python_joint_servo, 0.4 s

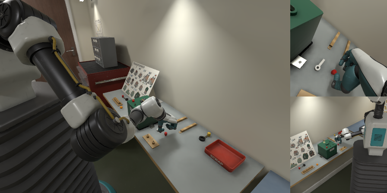R joints -27 44 99 6 -49 65, 316 -505 836, 0 0 -100, 77 -64 0, 14, tips 18 26 106, 17 67 108, 6 44 74, -10 40 66, -21 39 60. Torso joints 455. Base. Camera -262 -600 1333, 84 31 -44, 33 -94 -3
arm.servo_j([-0.465, 0.773, 1.736, 0.105, -0.854, 1.138])
arm.gripper.move(0.014)
arm.move_thumb(0.018, 0.026, 0.106)
arm.move_index(0.017, 0.067, 0.108)
arm.move_middle(0.006, 0.044, 0.074)
arm.move_ring(-0.010, 0.040, 0.066)
arm.move_little(-0.021, 0.039, 0.060)
torso.move(0.455)
base.move(0.000, 0.000, 0.000)

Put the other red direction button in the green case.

arm.servo_j([-0.453, 0.755, 1.714, 0.100, -0.843, 1.122])
arm.move_middle(0.006, 0.044, 0.073)
